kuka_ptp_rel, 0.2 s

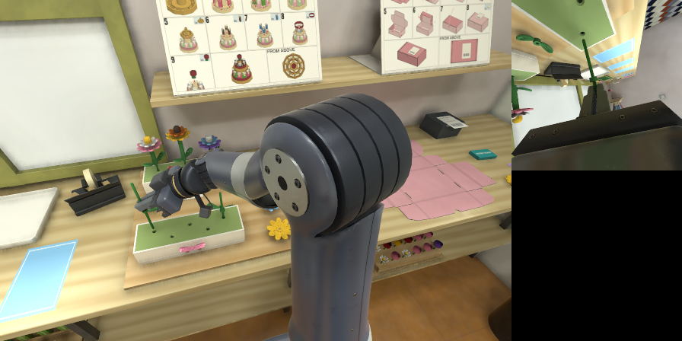R joints -19 22 100 75 47 -107, 466 304 185, 22 82 -52, -97 25 -1, 5. Torso joints 360. Base. Head -14 41. Camera 22 133 634, 73 -18 -66, -24 -97 0

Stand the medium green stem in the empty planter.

PTP_REL {A1 -0.11, A2 0.87, A3 0.49, A4 1.27, A5 -0.42, A6 -1.78}
GRIP(0.0)
